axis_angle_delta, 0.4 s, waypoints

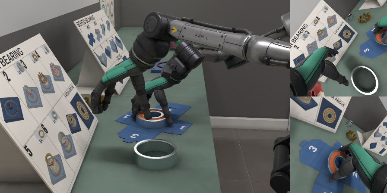R 499 129 21, 1 0 -100, 99 -13 1, 96, tips 14 -13 123, 21 103 125, 4 102 126, -13 99 123, -27 96 107. L 481 357 128, -1 0 -100, -99 12 1, 96, tips 15 12 123, 21 -106 124, 4 -106 125, -13 -107 122, -28 -104 102. Base. Camera 161 1061 426, 34 -88 -32, -93 -36 -1

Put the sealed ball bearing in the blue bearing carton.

right position: -0.2 -0.1 -0.5; rotation: -0.20 0.98 0.01 0.9; gripper: 9.6; thumb: 0.1 -0.8 -0.5; index: 0.0 1.2 -0.7; middle: 0.0 1.1 -0.4; ring: 0.0 1.2 -0.4; little: -0.1 1.3 -0.8
left position: 0.0 0.0 0.0
